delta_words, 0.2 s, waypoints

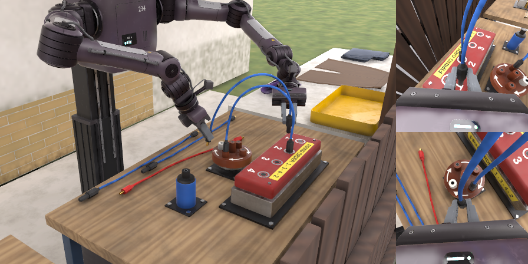R 33 539 1157, 47 86 20, 46 -4 -89, 17. L 301 506 1206, -11 53 -84, -99 5 15, 20. Base. Camera 1534, 0 42 91, 100 -1 0

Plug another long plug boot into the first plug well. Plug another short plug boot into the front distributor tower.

R right 29 up 7 away 33 tipaway 5 cw 2 tipright 6 close 17 L right 26 up 4 near 8 tipnear 7 ccw 2 tipleft 3 close 20
